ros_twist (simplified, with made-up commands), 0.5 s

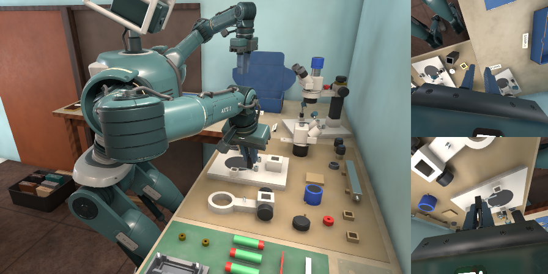R 375 -157 98, 18 40 -90, -91 41 0, 13. L 357 260 251, 0 0 -100, 66 75 0, 22. Base. Camera 325 -852 472, -9 91 -41, 100 10 -1

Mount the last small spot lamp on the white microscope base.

right_twist: {linear: {x: -0.074, y: 0.058, z: -0.024}, angular: {x: 0.00, y: 0.00, z: 0.34}}
right_gripper: {position: 0.000}
left_twist: {linear: {x: 0.000, y: 0.000, z: 0.000}, angular: {x: 0.00, y: 0.00, z: 0.00}}
left_gripper: {position: 0.022}
cmd_vel: {linear: {x: 0.000, y: 0.000}, angular: {z: 0.000}}
